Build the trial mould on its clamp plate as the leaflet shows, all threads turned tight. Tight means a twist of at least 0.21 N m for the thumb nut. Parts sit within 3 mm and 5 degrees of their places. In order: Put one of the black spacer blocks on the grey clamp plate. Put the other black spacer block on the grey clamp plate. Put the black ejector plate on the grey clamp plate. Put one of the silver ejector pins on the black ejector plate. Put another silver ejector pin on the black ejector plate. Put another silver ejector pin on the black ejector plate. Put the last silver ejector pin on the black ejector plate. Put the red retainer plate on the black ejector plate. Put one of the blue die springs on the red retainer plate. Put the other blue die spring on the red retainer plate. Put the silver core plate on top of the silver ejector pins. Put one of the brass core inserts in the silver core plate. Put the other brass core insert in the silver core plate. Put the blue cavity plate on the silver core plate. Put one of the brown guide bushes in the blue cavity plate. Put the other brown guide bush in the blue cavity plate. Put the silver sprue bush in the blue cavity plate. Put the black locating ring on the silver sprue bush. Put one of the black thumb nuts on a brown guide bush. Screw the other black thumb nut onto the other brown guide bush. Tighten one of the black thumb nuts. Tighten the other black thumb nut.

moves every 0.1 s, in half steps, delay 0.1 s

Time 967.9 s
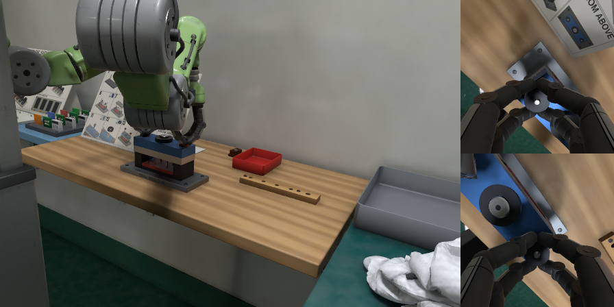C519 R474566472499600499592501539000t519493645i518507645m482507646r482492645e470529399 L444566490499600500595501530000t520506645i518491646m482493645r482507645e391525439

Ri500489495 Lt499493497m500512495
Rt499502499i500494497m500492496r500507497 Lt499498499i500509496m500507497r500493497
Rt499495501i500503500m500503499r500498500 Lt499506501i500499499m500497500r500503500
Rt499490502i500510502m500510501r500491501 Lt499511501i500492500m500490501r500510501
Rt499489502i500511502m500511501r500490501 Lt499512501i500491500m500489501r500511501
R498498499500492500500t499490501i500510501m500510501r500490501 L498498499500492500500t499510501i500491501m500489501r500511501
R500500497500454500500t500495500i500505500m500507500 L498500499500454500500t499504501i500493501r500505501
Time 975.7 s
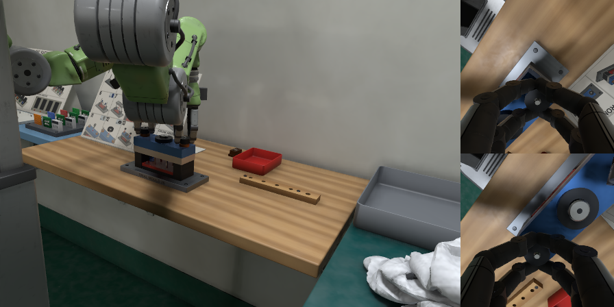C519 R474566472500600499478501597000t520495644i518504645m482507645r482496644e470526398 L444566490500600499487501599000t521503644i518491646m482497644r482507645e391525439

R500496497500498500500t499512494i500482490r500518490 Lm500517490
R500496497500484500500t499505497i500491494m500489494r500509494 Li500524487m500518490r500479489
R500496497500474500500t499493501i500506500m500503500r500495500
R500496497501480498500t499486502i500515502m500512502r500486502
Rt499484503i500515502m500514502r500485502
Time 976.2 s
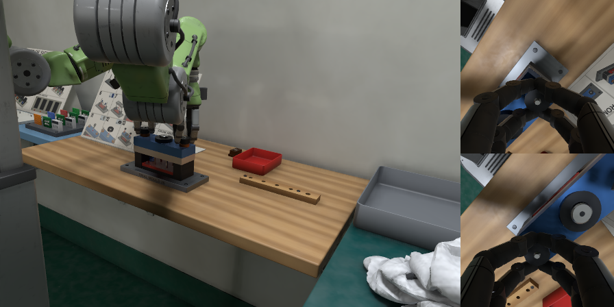C519 R474566472500600499468501595000t520494644i518506645m482507644r482494645e470526398 L444566490500600500487500599000t521502644i518491646m482497644r482506645e391525439

Rt499487502i500514502m500515502r500485502
R500494497t499495501i500509501m500508501r500492501
R498478499t499500500i500502500m500502500r500498500
R500462497t500502500i500499500m500498500r500502500
R508456493i500497500
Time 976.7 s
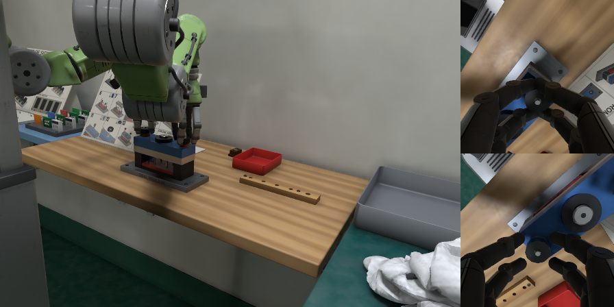C519 R474564472500600500465500594029t518478647i518523647m482522647r482478647e470524398 L444566490500600500487500599000t521502644i518491646m482497644r482506645e391525439

R520458485500504500500
R542464472499514502500
R561472461499524502500
R574480454498530499500
R571486454500528497500
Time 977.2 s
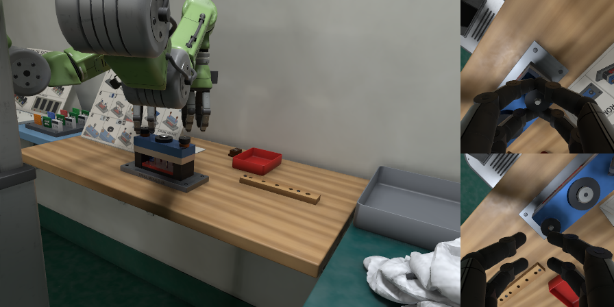C519 R482554467499600500474500596024t518480647i518520647m482520647r482480647e472518395 L444566490500600500487500599000t521502644i518491646m482497644r482506645e391525439

R558490462498524499500
R542492472498518499500
R522494484498510499500
hold
Re497478490
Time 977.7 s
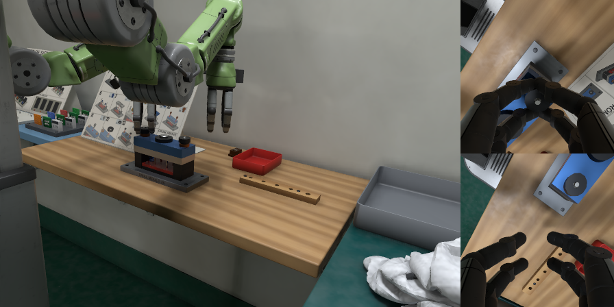C519 R496552459500600499492501600024t518480647i518520647m482520647r482480647e473516391 L444566489500600500487500599000t521503644i518491646m482497644r482506645e391525439

Re497480490
Re497480490
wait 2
L498496499500506500500
L498496499500534500500e500496500
L498496499500564500500
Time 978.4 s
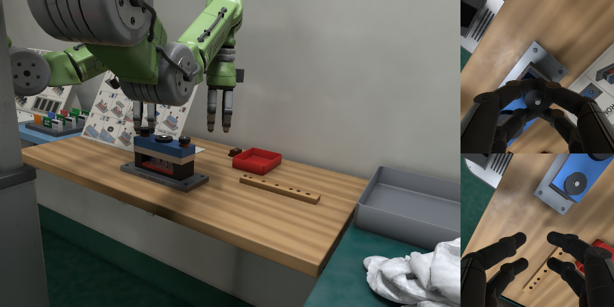C519 R496552459500600499492501600024t518480647i518520647m482520647r482480647e473516391 L444566489500600500488500599000t521502644i518491646m482498644r482506645e391525439

L498496499500580500500e500498500
L498496499500584500500e500496500
L498496499500584500500
R498500499 L498496499500580500500
L500496500501552498500
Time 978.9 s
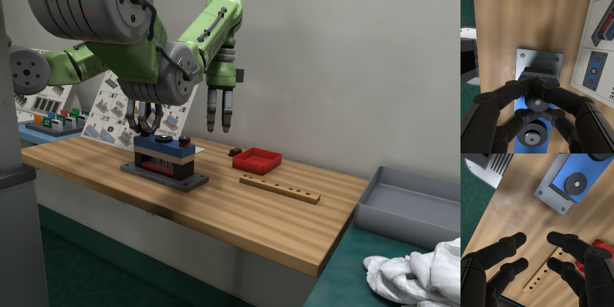C519 R496552459500600499492501600024t518480647i518520647m482520647r482480647e472516391 L444566489499600500550501586000t521497642i518491646m482500643r482509646e391525439

L500494500501522498500
L500496503i500528486r500474487
hold
L500496503500498500500i500528486r500474486
L500496503500486500500t498502500i500520490m500506495r500482490
